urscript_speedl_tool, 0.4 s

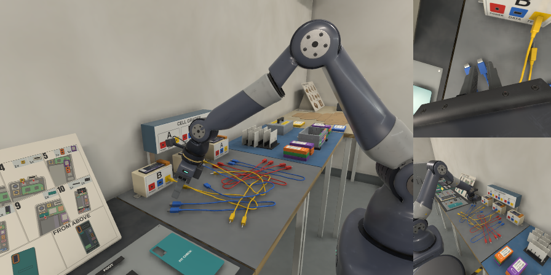R -107 363 645, -42 91 5, 12 0 99, 21. Base. Camera 410, -1 28 96, 100 4 0

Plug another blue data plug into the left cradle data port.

speedl(in_tool([-0.010, -0.001, 0.014, 0.05, 0.00, -0.10]), a=5)
rq_move(207)
set_base([0.000, 0.000, 0.000])
